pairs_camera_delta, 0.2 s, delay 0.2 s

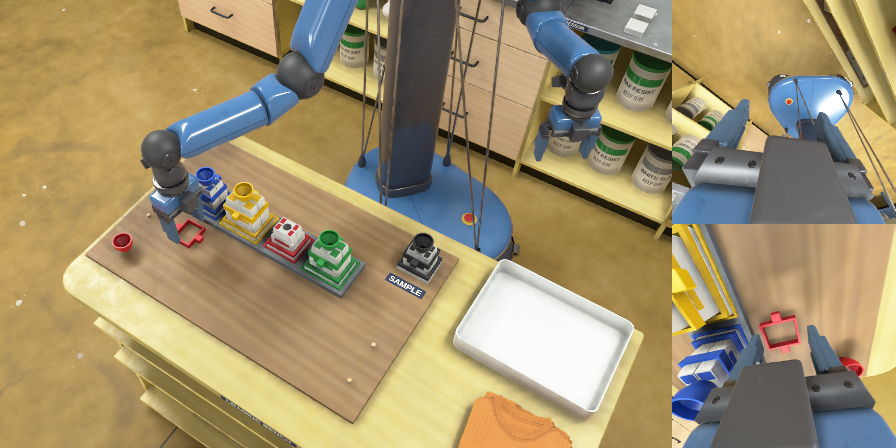R -322 3 1415, 2 64 77, -58 64 -51, 64. L 501 -160 1472, 1 60 80, -100 7 -4, 94. Base. Camera 1188, 0 -60 -80

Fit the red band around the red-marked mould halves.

R: position x=-1 y=+3 z=+16 rotation rx=+2.4 ry=-2.5 rz=-1.9 | L: position x=+0 y=+0 z=+0 | base forward=+0 left=+0 turn_left=+0.0
